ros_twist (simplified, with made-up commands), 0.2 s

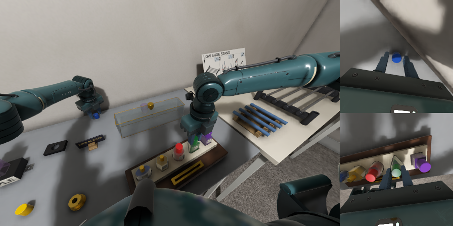R 341 -150 116, 1 0 -100, 34 -94 0, 25. L 666 317 29, 17 19 -97, 78 -63 1, 39. Base. Camera 111 -15 460, 74 -14 -66, -18 -98 0

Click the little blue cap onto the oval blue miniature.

right_twist: {linear: {x: 0.001, y: 0.001, z: -0.003}, angular: {x: 0.00, y: 0.00, z: 0.00}}
right_gripper: {position: 0.000}
left_twist: {linear: {x: -0.002, y: 0.000, z: 0.000}, angular: {x: 0.00, y: 0.00, z: 0.00}}
left_gripper: {position: 0.002}
cmd_vel: {linear: {x: 0.000, y: 0.000}, angular: {z: 0.00}}
